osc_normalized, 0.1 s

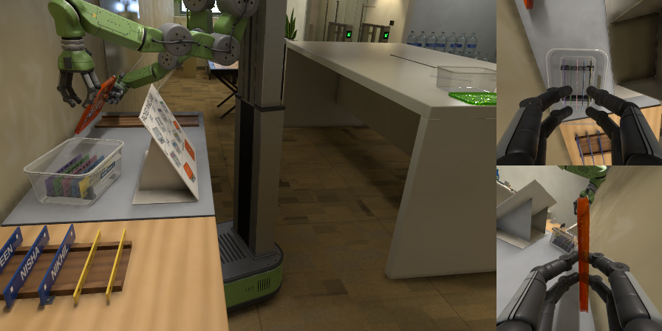R 490 -233 1010, 36 93 1, 79 -31 53, 0, tips 19 -5 146, 18 8 146, -18 8 145, -18 -6 146. L 604 243 1113, 0 -1 -100, -86 51 -1, 20, tips 19 18 146, 18 -18 146, -18 -18 147, -18 18 147. Base. Camera 627 1438 1410, -40 -82 -41, -90 43 3

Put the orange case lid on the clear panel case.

[0.011, 0.021, 0.006, 0.068, 0.171, 0.011, 1.00, 0.000, 0.000, 0.000, 0.000, 0.000, 0.000, 0.000, 0.000, 0.000, 0.000, 0.000, 0.000, 0.050, 0.063, 0.000, 0.001, 0.005, 0.000, 0.68, 0.000, 0.000, 0.000, 0.000, 0.000, 0.000, 0.000, 0.000, 0.000, 0.000, 0.000, 0.000, 0.000, 0.000, 0.000]
